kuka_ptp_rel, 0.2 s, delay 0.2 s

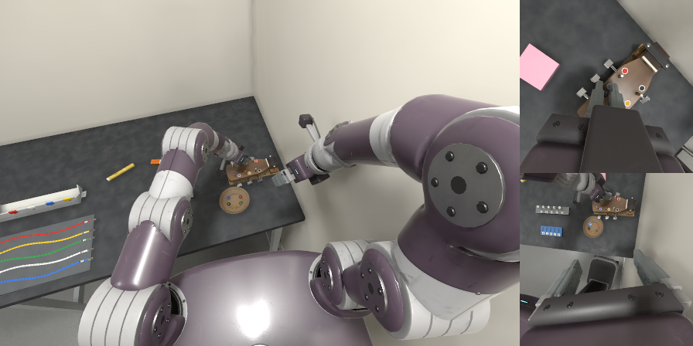R joints 5 -15 16 142 45 22 113, 331 -153 372, 36 24 -90, 40 -91 -8, 94. L joints -17 86 -12 72 -125 -18 98, 609 -40 76, 30 -36 -88, -75 -66 1, 14. Torso joints 884. Camera 12 -13 897, 53 -9 -84, -17 -99 0

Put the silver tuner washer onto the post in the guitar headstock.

L: PTP_REL {A1 0.03, A2 0.63, A3 0.04, A4 -0.69, A5 -0.03, A6 -0.02, A7 0.00}
L: GRIP(12.7)
